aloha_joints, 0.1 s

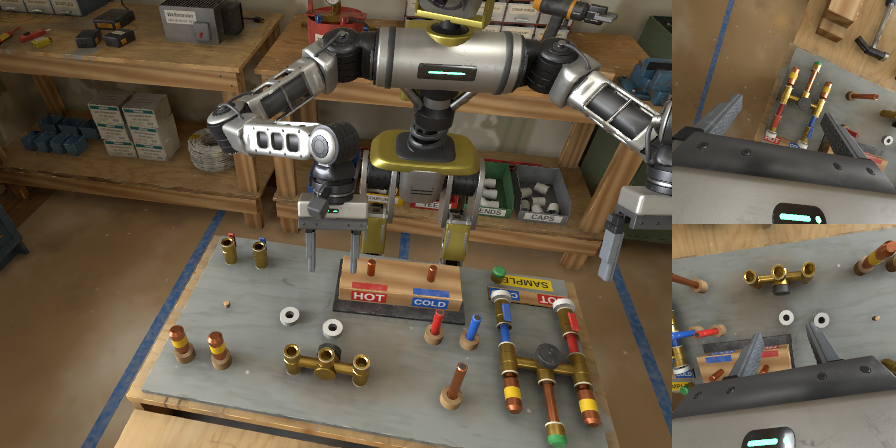R joints 70 43 -61 106 -116 95 50, 505 -188 175, 35 3 -94, 7 -100 0, 60. L joints 73 41 -43 92 -121 109 39, 546 272 264, 36 4 -93, 10 -99 0, 110. Torso joints 432. Base. Camera 1016 -125 739, -73 -8 -67, -12 99 0
[1.268, 0.713, -0.755, 1.603, -2.107, 1.907, 0.685, 1.00, 1.218, 0.759, -1.065, 1.850, -2.033, 1.657, 0.869, 0.54, 0.432, 0.000, 0.000, 0.000]

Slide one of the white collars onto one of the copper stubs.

[1.268, 0.713, -0.755, 1.603, -2.107, 1.907, 0.685, 1.00, 1.146, 0.754, -1.103, 1.818, -2.103, 1.570, 0.858, 0.54, 0.432, 0.000, 0.000, 0.000]
